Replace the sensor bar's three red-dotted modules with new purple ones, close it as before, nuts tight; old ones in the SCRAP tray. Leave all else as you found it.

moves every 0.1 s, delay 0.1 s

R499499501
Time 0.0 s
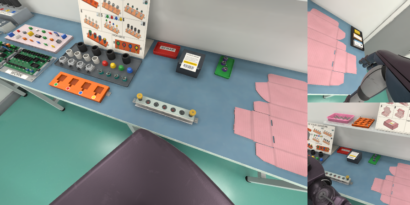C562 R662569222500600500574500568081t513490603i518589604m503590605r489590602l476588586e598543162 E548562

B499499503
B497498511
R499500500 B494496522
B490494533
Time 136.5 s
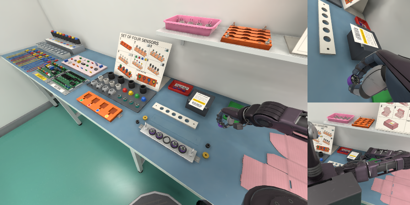C547 R577615323501600499482501598019t512522604i520553606m505554606r492534548l482535543e618551248 E488546

R445502501501524500500
R459504503501518500500
R472506502500512501500e485511539
R484505501500507500500e488499527
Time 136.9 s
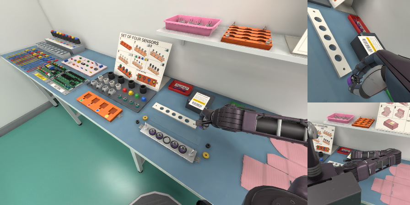C547 R556616322500600500514500599019t512522604i520553606m505554606r492535548l482535543e613560269 E488546

R492502501
hold
R500500499499501500500
hold
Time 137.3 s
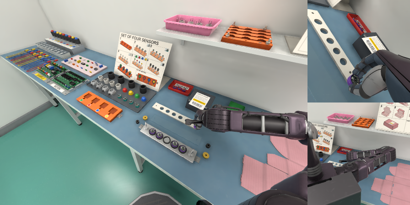C547 R552617322500600500520500598019t512522604i520553606m505554606r492535548l482535543e610559276 E488546

R499500500500500500500
hold
hold
hold
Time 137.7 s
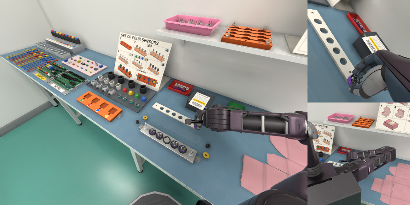C547 R552617322500600500521500598019t512522604i520553606m505554606r492535548l482535543e609559276 E488546

hold
hold
hold
R500500500t500509498i499494498r500501499
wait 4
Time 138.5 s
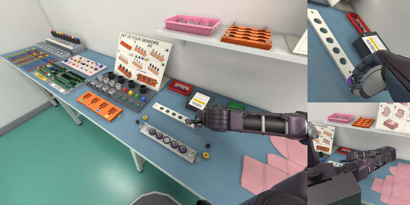C547 R552617323500600500521500598019t512522604i520553605m505554606r492536547l482535543e610559276 E488546

R498499501 B499501499
R497499503 B499502496
R497499505500499500500 B498503494
R496500507500498500500 B497504492
R495500508500497500500 B496505491
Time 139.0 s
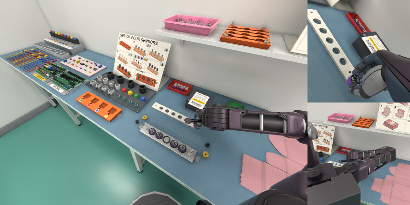C547 R551617324500600500521500598019t512522604i520553605m505554606r492536547l482535543e609559277 E488546

R494500509500497500500 B495507488
R494499511500497500500 B494508486
R493499513501497500500 B494509485
R492499514501496500500 B494509484
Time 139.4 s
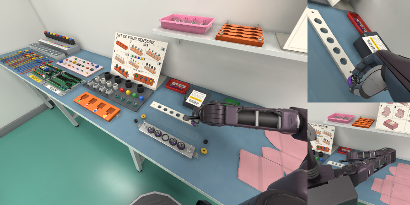C547 R549617328500600499517501599019t512522604i520553605m505554606r492536547l482535543e608560279 E488546

R492500516500496500500 B493510482
R491500517500496500500 B492511480
R490499517500496500500 B492512479
R488499517501495500500 B491512478
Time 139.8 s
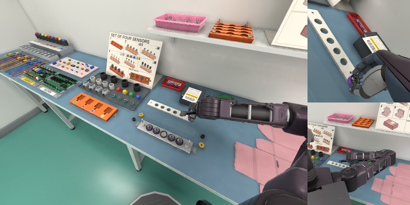C547 R546617334500600499511501599019t512522604i520553605m505554606r492536547l482535543e605560283 E488546

R488499518501495500500 B491512478
R488500519500495500500e491497513 B491513477
R488499519500495500500t502509498 B491513476
R487500520500495500500 B490514475
